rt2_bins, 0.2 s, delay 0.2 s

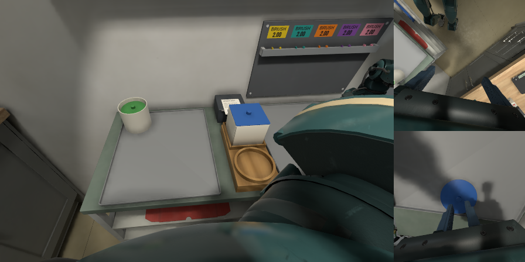R 104 -791 923, 0 0 -100, 98 -22 0, 27. L 331 278 1273, 0 0 -100, 0 100 0, 110. Base. Head -40 45. Camera 91 -53 1370, 54 -46 -71, -65 -76 0

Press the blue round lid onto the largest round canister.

0 128 128 128 128 128 128 193 128 128 128 128 128 128 0 128 128 128 128 128
